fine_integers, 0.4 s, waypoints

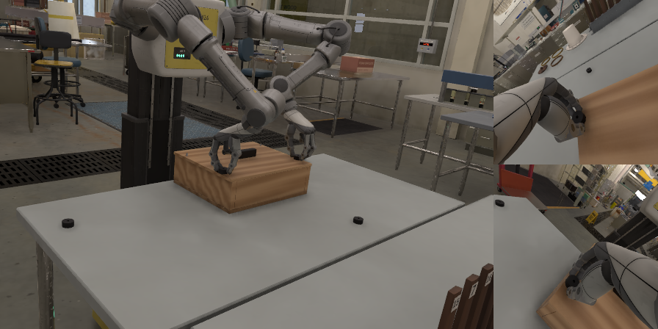R 553 -159 125, -3 -1 -100, -97 -26 3, 22, tips 16 32 134, 26 70 135, 7 71 135, -11 44 66. L 547 164 125, 3 1 -100, -97 -25 -3, 22, tips 15 -31 134, 26 -69 136, 7 -69 135, -10 -44 66. Base. Camera 1502 -965 529, -70 65 -30, 66 75 10
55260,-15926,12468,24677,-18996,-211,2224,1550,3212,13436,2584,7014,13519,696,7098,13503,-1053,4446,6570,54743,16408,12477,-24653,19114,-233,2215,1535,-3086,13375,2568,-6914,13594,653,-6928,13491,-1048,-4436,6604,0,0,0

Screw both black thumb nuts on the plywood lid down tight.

55181,-16028,12475,16266,-26693,-310,753,1552,3716,13325,2549,6801,13506,688,7015,13552,-1051,4397,6624,54828,16428,12561,-16234,26782,-412,736,1511,-3428,13343,2537,-6519,13493,655,-6722,13415,-1046,-4388,6659,-7,5,3
